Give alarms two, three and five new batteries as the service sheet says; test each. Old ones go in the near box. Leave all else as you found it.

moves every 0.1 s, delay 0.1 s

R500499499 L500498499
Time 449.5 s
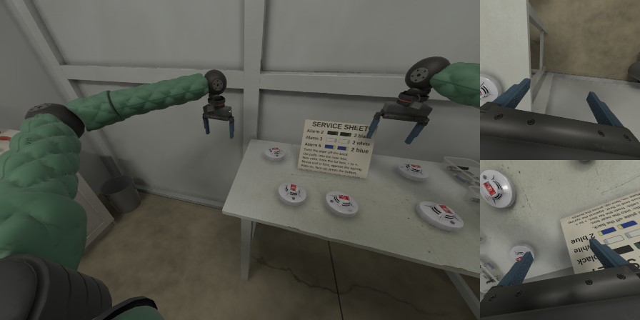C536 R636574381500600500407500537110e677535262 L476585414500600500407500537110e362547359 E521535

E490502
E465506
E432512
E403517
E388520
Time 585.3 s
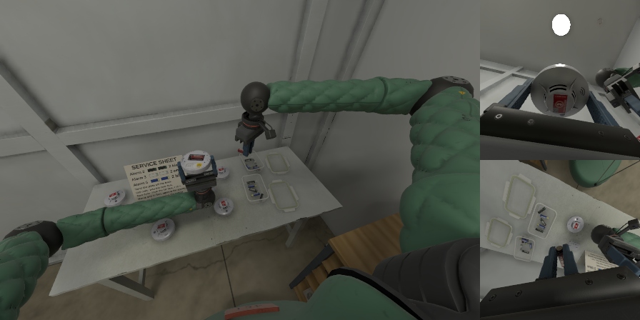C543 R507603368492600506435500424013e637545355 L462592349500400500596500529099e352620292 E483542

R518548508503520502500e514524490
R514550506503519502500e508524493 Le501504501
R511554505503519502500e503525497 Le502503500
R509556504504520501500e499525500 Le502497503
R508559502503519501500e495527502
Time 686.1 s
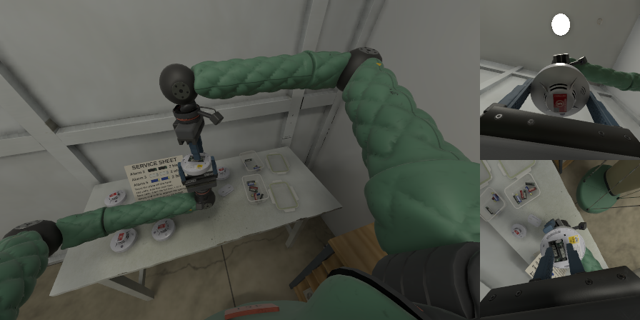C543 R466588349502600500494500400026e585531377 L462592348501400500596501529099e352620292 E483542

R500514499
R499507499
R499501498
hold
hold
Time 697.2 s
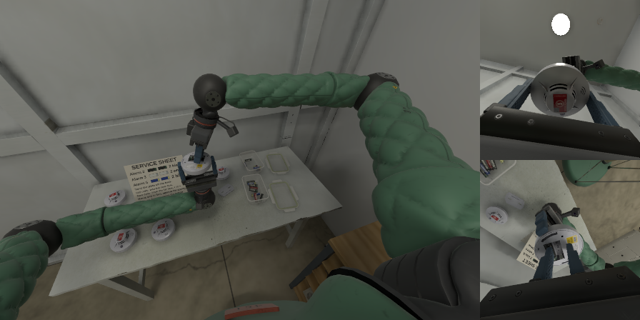C543 R464591348471595491495489401026e603546373 L462592348501400500596501529099e352620292 E483542

R501502498e501504500 Le502501503
R502503498e500505500
R502499499
R503502498
R504500498
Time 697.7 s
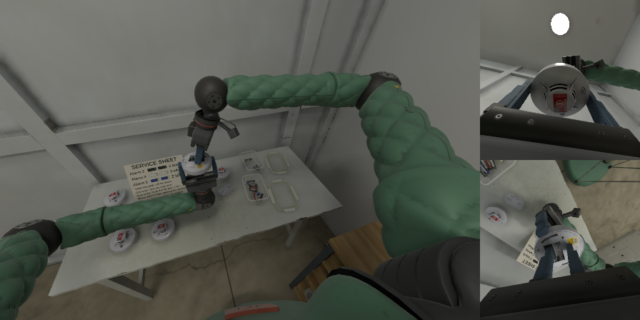C543 R465592348470595492495490401026e604545373 L462592348501400501596502529099e352619292 E483542

R505501498
R505501498
R504500498
R501498498
R499496499
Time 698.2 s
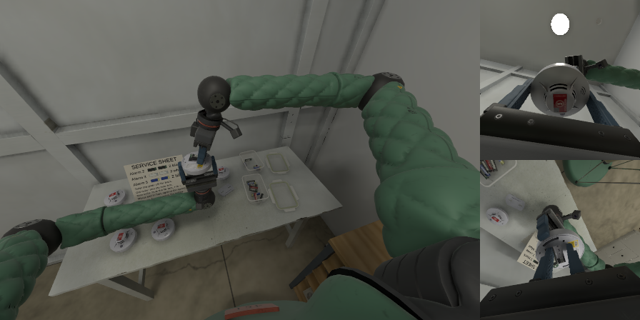C543 R466592348470595492495490401026e606545372 L462592348502400500596502529099e352619292 E483542

R499492499
R498488500500500498500
R494487505504500493500
R489489511507499487500
R483492511506499484500
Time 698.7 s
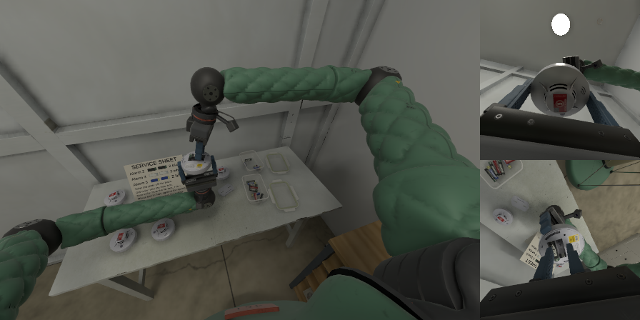C543 R465587350477597495494493400026e602542373 L462592348501400500596501529099e352619292 E483542

R480495507504499483500
R483502503502500487500
R489510500501500491500
R496513499e485504504
R501512499
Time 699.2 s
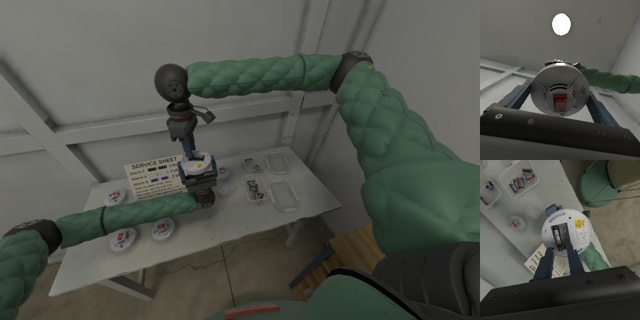C543 R458589353500600499495499400026e582533378 L462592348500400500596500529099e353619292 E483542

R502507498
R501502498500500500500
hold
hold
R500500499500500500474
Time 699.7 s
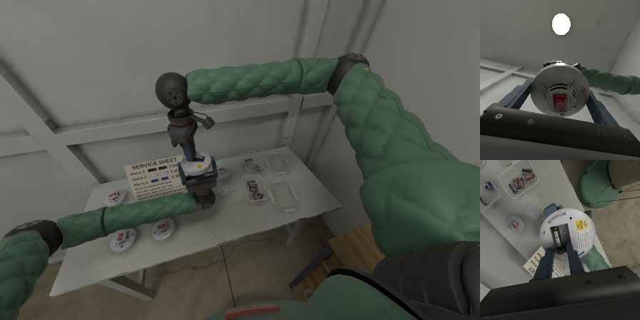C543 R457593353500600499495499400026e580534379 L462593348500400500596500529099e353620292 E483542

hold
hold
hold
hold
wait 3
R500494499
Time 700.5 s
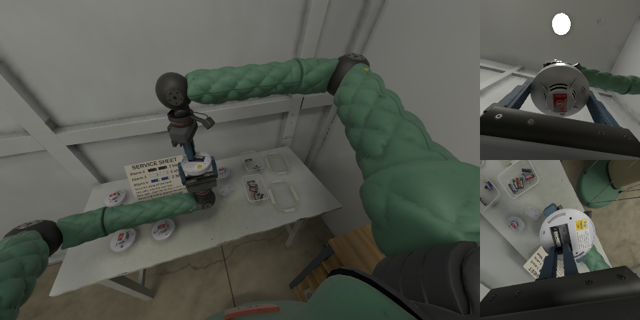C543 R458593353500600499495499400013e580535379 L462593348500400501596500529099e353620292 E483542

R500486499
R500474499500499499500
R501465499500498499500
R502461499501497498500e498481497
R506465500500497497500e499481496
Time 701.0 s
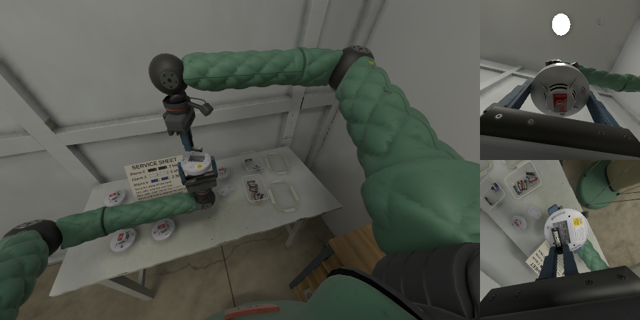C543 R458581353501600499497499400013e580530378 L462593348501400500596501529099e353620292 E483542

R516481505500497497500e511495497
R527502510500497497500e521508497
R536523514500496497500e530519497
R541536516500496497500e535525496
R544542517501496497500
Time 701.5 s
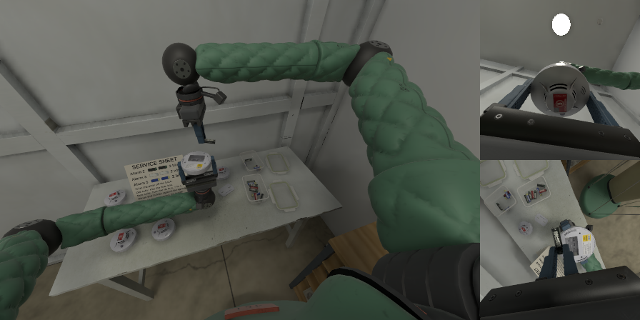C543 R470581359507600500504499400013e589527375 L462592348501400500596501529099e353619292 E483542

R544544516501497497500
R544545516501497497500
R542545516501496497500e535527489
R540545515501496497500e532523488
R537546515500497497500e526523489
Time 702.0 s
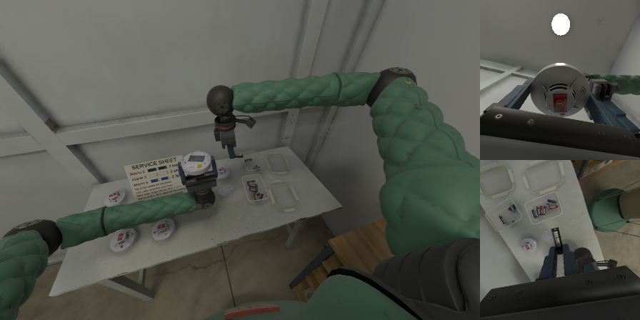C543 R493606368512599501510500401013e610542370 L462592348501400500596501529099e352620292 E483542

R533549513500497497500e523525490
R529551511501496497500e516524492 Le502500502
R525553509501496496500e511526495 Le502499502
R521552508501497497500e506523497 Le502497502
R517558506501497497500e501527499
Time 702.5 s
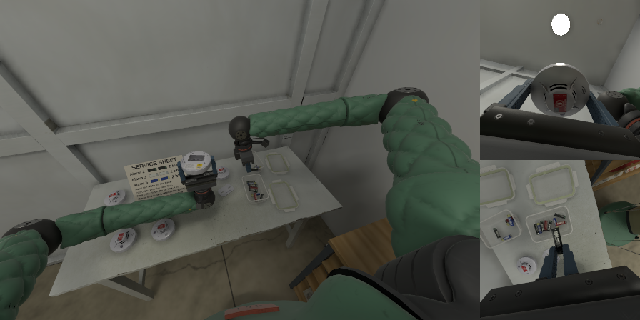C543 R510634375518598502517499401013e623553364 L462592348501400500596501529099e352619292 E483542

R513557505502497498500e497528500
R508556503501498499500e492527502
R504555500501498499500e491527503
R501549499e488525504
R500543499e487522504
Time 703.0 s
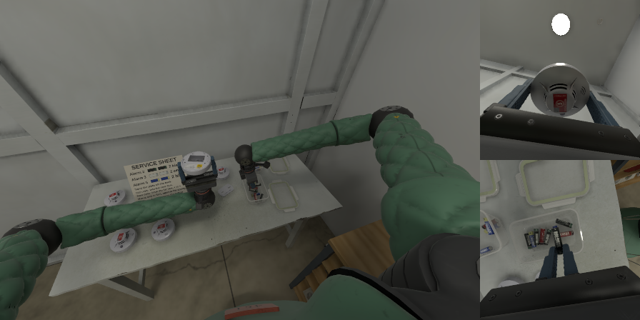C543 R516666377521598504521500402013e622567364 L462592348501400500596501529099e352619292 E483542

R500534499
R500527498
R499519498
R499513498
R499507499
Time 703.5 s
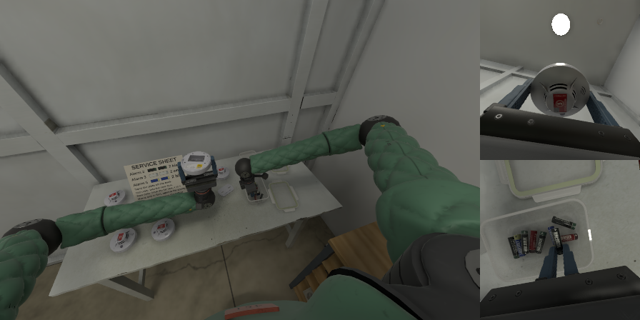C543 R516682377521598505521500402013e619576364 L462592348501400500596501529099e352619292 E483542

R500504500
hold
hold
hold
R500501499500500501513
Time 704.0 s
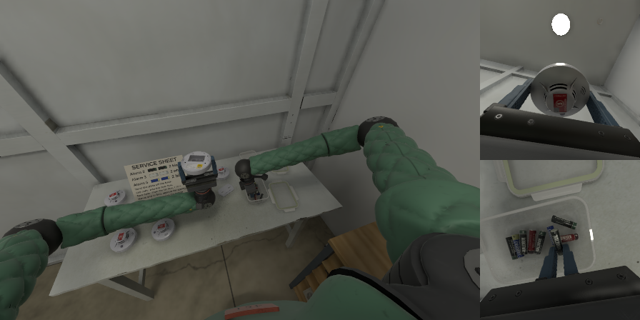C543 R516683378521598505521500402013e618577365 L462592349501400500596501529099e352619293 E483542

hold
hold
hold
R499495498
R499492498
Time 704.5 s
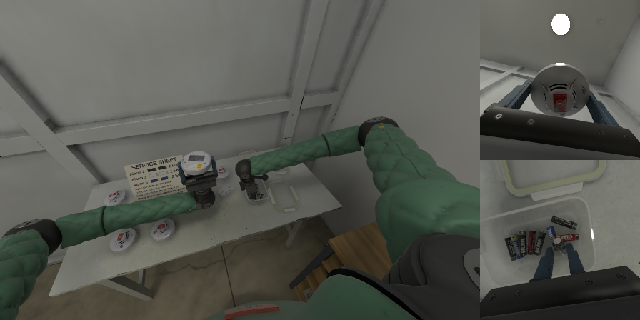C543 R516684377520598505521500402026e619577364 L462592348501400500596501529099e352619292 E483542

R500486499
R500478499
R500470503e501485502
R502466512499500501500
R506466526499501503500
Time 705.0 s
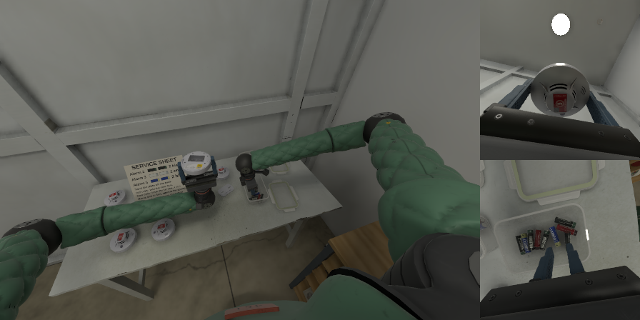C543 R516673379520598505521501402026e621573364 L462592348501400500596501529099e352619292 E483542

R511476541499501504500
R514482554499501505500
R516487558499501506500e504493498
R515487558499501506500
R514486557499501506500
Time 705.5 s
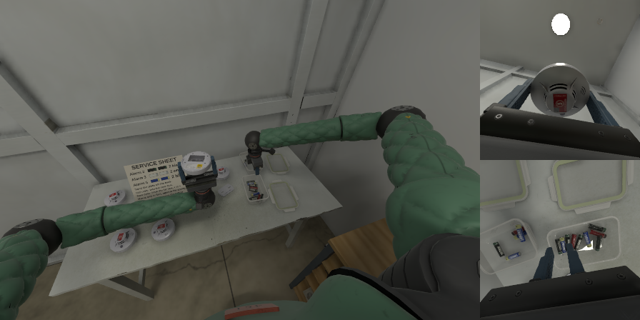C543 R523663404511599502519500402026e628566360 L462592348501400500596501529099e352619292 E483542

R513486554500501506500
R511488545500501505500
R509493534500500504500e492500505
R505500520500500503500
R502503510
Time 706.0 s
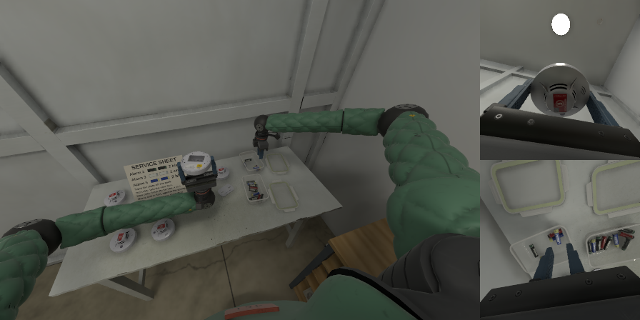C543 R529658429501600500518500402026e628564360 L462592348501400500596501529099e352619292 E483542

R500503502
hold
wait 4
R499498499
hold
hold
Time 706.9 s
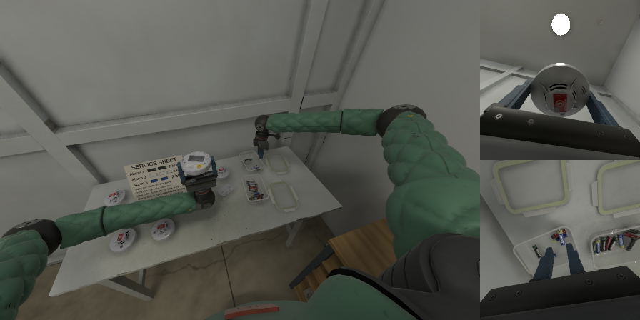C543 R529660431501600500518500402026e628565360 L462592348501400500596501529099e352619292 E483542

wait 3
R499506499500500500496
R499515499
R500527499
R499535499
R499536498e485520506
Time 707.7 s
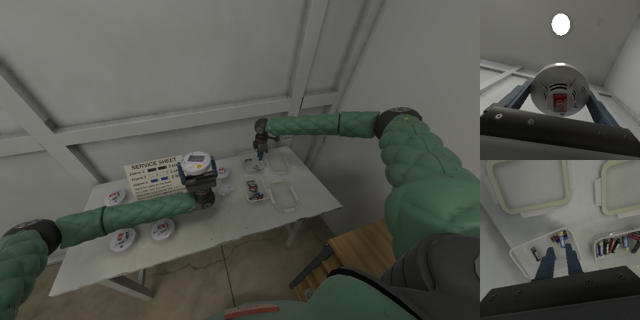C543 R529666431501600500518500402022e626568361 L462592348501400500596501529099e352619292 E483542

R500529498e486515506
R500521498
R500514499
R500510499
R499508499
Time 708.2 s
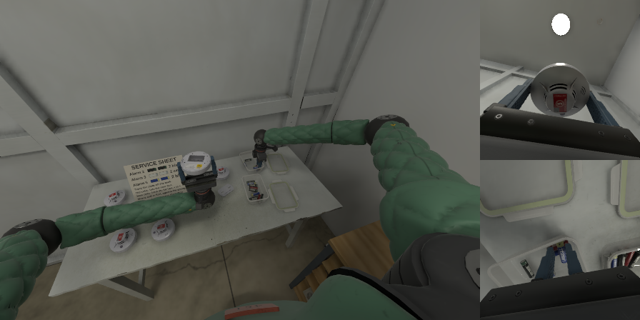C543 R529682431501600500518500402022e623574362 L462592348501400500596501529099e352619292 E483542

hold
hold
R500498498
hold
hold
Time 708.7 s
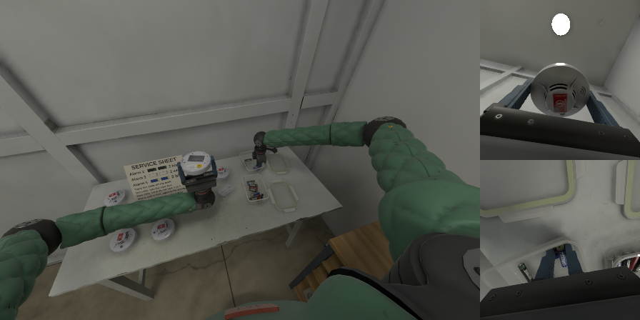C543 R529684431501600500518500402022e622576362 L462592348501400500596501529099e352619292 E483542

hold
R500499499500500500478
hold
R499498499
hold
hold
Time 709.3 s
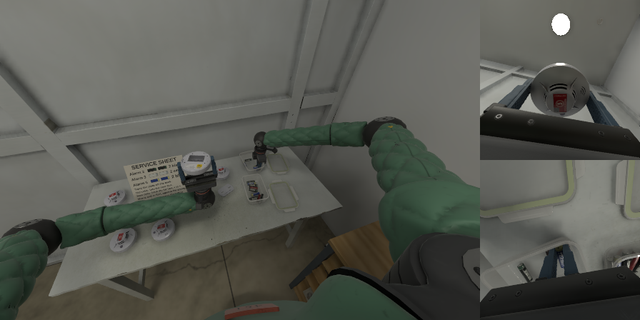C543 R529684431501600500518500402013e622576362 L462592348501400500596501529099e352619292 E483542

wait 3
R500490499
R500481499
R499469499e501489501
R499458498e501484502
R498446497500501499500e503480501
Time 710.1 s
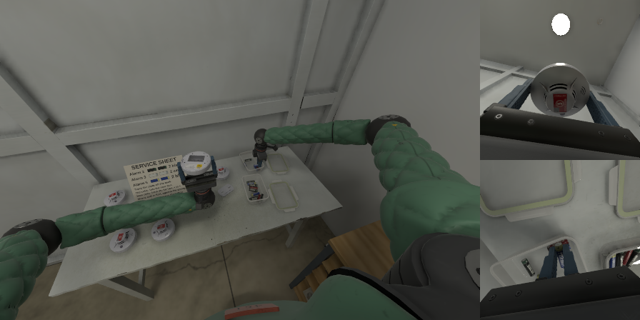C543 R529678430500600500518500402013e624573361 L462592348501400500596501529099e352619292 E483542

R496439494500502498500e501478502
R492439490500502496500e497477504
R489441486500503495500e493478506
R486447480500503495500e492481506
R482448475501503495500e490480507
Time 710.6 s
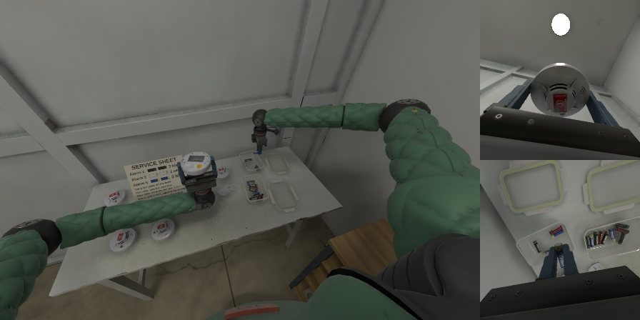C543 R526648427505600501515500401013e627559361 L462592348501400500596501529099e352619292 E483542

R478453470500503494500
R473457465500503494500
R469461461500503495500
R466462456500504495500
R465464454499504495500e470483515
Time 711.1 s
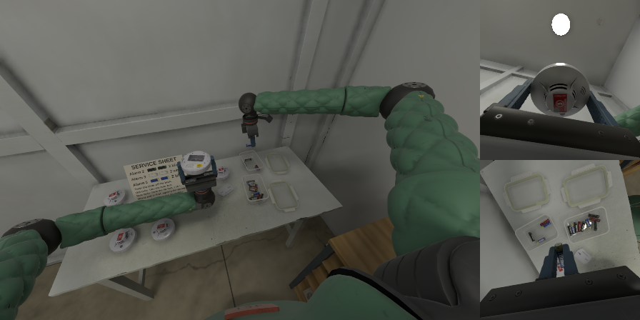C543 R514623411514599502509501400013e623549364 L462592348501400500596501529099e352619292 E483542

R464465453500503495500e465482516
R463466453500503495500e463484516
R463465452499503495500e458484516
R463465453499503495500e456481515
R464466454499503495500e455480513
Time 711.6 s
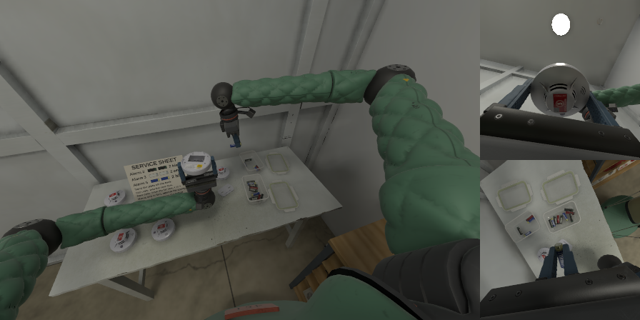C543 R495605386524597501503500400013e607538371 L462592348501400500596501529099e352619292 E483542

R464465453499504495500
R464465452499504495500
R463465453500503495500
R464467454500502496500e450477506
R469473460499502497500e456465499
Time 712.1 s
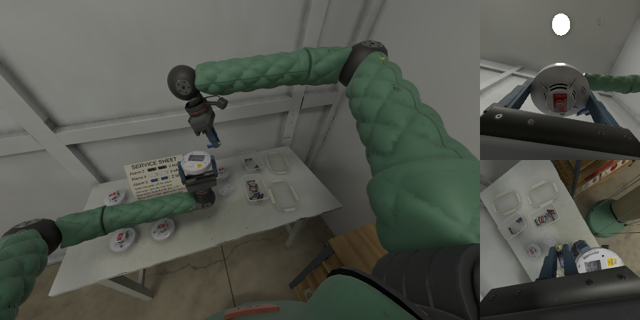C543 R477587362533595499497500400013e583526376 L462592348501400500596501529099e352619292 E483542

R476482467499502498500e463456493
R487496481e477467492
R496506493e490488497 L501498499
R501508499e497503501
hold
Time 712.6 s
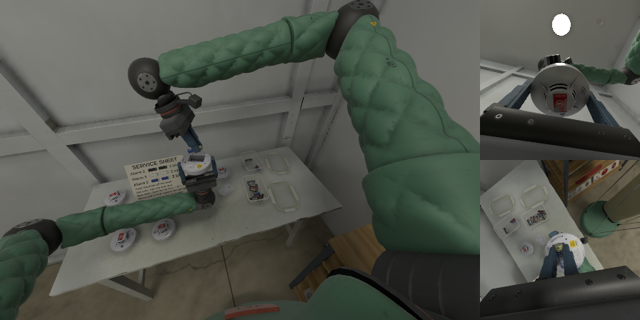C543 R466581349536593498495500400013e569508374 L462592348500400500596500529099e353619293 E483542

hold
hold
hold
hold
R501499499
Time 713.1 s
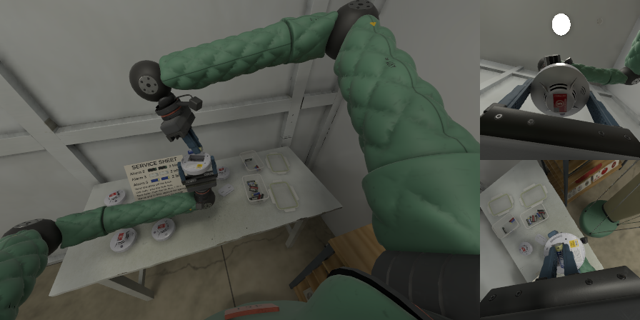C543 R466582349536593497495499400013e568508374 L462592348501400500596501529099e353619292 E483542

hold
R502499499
hold
hold
hold
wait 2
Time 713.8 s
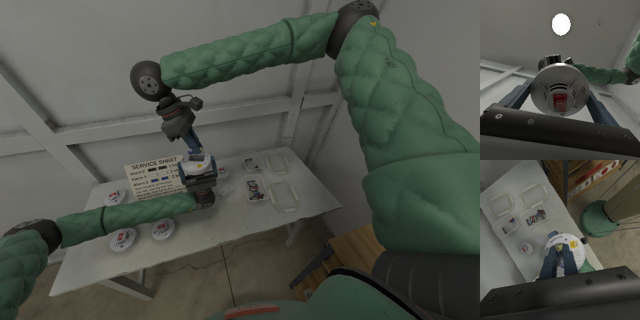C543 R467582349536593497495499400013e569508374 L462592348501400500596501529099e353619292 E483542

hold
R500505499
R499512498
R499516498
R500516499
R500512499
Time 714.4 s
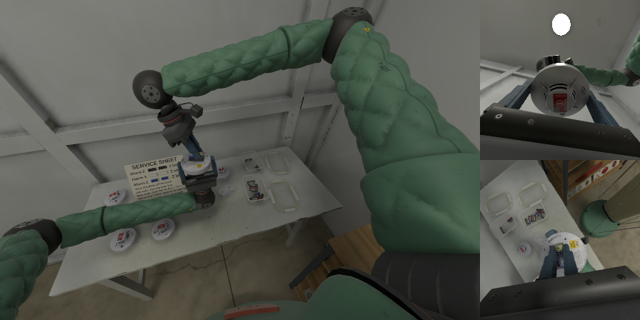C543 R466588349536593497495499400013e567511375 L462592348501400500596501529099e353619292 E483542

R501507498
hold
hold
hold
R500499499501500500513
hold
